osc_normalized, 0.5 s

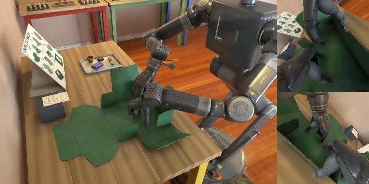R 453 -71 840, -11 -2 -99, 98 18 -11, 87, tips 16 -7 124, 21 95 126, 4 96 126, -13 96 121, -27 96 107. L 534 13 794, 1 3 -100, -20 98 2, 61, tips 14 4 125, 13 -101 125, 6 -44 67, -10 -41 60, -22 -40 54. Base. Camera 855 657 1463, -35 -73 -59, -90 44 -1

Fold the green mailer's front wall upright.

[-0.071, 0.000, -0.195, -0.061, 0.311, 0.002, -0.84, -0.010, 0.026, 0.002, 0.000, 0.000, 0.000, 0.000, 0.000, 0.000, 0.000, 0.000, 0.000, 0.000, 0.000, 0.000, -0.003, 0.002, 0.002, 0.000, 0.000, 0.000, -0.41, -0.006, 0.056, -0.017, -0.002, -0.056, -0.013, 0.000, 0.000, 0.044, 0.001, 0.009, 0.037, 0.002, 0.013, 0.025, 0.000, 0.000, 0.000]
